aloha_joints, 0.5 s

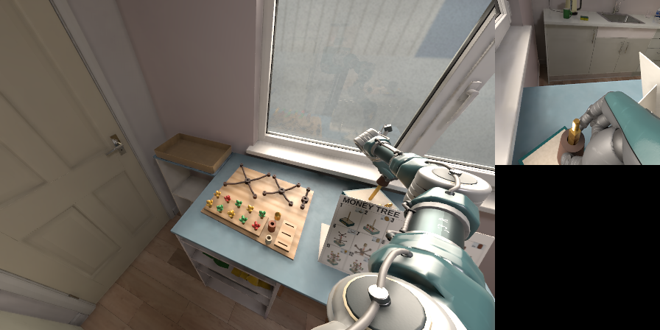R joints 50 82 -61 48 48 -92 151, 268 -829 1124, 5 -50 -87, -99 -13 2, 17, tips 16 23 124, 15 67 125, 6 45 62, -10 43 56, -22 42 50. Torso joints 883. Base. Head -30 40. Camera 125 -51 1615, 66 -38 -64, -50 -87 0
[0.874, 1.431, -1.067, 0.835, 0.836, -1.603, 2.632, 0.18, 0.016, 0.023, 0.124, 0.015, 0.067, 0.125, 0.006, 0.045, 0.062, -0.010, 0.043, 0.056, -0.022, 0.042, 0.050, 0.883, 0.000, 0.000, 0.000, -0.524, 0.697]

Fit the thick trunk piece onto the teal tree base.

[0.747, 1.252, -1.074, 0.592, 0.862, -1.410, 2.668, 0.03, 0.017, 0.041, 0.120, 0.017, 0.049, 0.120, 0.006, 0.045, 0.062, -0.011, 0.043, 0.056, -0.022, 0.042, 0.050, 0.883, 0.000, 0.000, 0.000, -0.523, 0.697]
